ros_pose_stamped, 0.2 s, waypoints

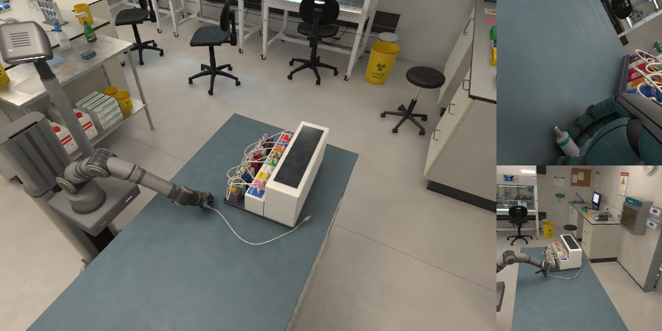R 539 247 864, 21 1 -98, -4 100 0, 20, tips 13 22 105, 20 54 105, 5 56 105. Base. Camera 1097 -364 1977, -34 60 -72, 87 48 -1
pose: {position: {x: 0.5389, y: 0.2469, z: 0.8637}, orientation: {x: -0.021, y: 0.994, z: 0.004, w: 0.104}}
gripper: {position: 0.0203}
thumb: {thumb_x: 0.0129, thumb_y: 0.0224, thumb_z: 0.1047}
index: {index_x: 0.0197, index_y: 0.0545, index_z: 0.1051}
middle: {middle_x: 0.0054, middle_y: 0.0559, middle_z: 0.1054}
base: {forward: 0.0000, left: 0.0000, turn_left: 0.000}

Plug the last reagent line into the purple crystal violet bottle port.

pose: {position: {x: 0.5392, y: 0.2477, z: 0.8608}, orientation: {x: -0.022, y: 0.994, z: 0.003, w: 0.104}}
gripper: {position: 0.0106}
thumb: {thumb_x: 0.0129, thumb_y: 0.0284, thumb_z: 0.1046}
index: {index_x: 0.0197, index_y: 0.0505, index_z: 0.1051}
middle: {middle_x: 0.0054, middle_y: 0.0509, middle_z: 0.1054}
base: {forward: 0.0001, left: -0.0002, turn_left: 0.000}
